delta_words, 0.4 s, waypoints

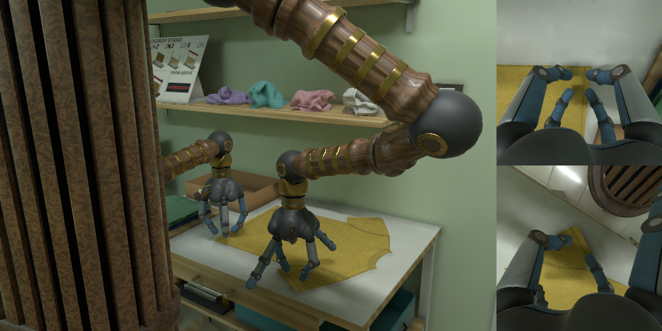R 98 575 989, 0 100 0, -61 0 79, 42, tips 0 -31 179, 145 0 158, 0 30 179, -146 0 158. L -99 575 1266, 0 100 0, -99 0 -13, 42, tips 0 31 179, 30 0 179, 0 -30 179, -30 0 179. Base. Camera 617, -1 28 96, 100 4 0

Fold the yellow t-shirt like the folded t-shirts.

R down 20 away 1 open 1t500500500i501500499m500500500 L right 3 down 22 close 1t500500500i500500500m500500500r500500500
